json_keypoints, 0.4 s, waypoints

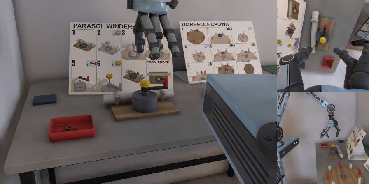R 517 327 993, 0 1 -100, -92 -39 0, 70, tips 0 -47 176, 30 124 157, 0 46 178, -30 124 157. Camera -230 354 1139, 93 -1 -36, 0 -100 2
{"arm": {"points": [516.8, 326.5, 1112.7, 557.9, 344.7, 992.8, 475.5, 309.5, 992.6], "thumb": [0.0, -47.4, 176.0], "index": [30.3, 124.3, 157.2], "middle": [0.0, 45.5, 177.7], "ring": [-30.3, 124.4, 156.8]}}

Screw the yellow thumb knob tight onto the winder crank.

{"done": true}
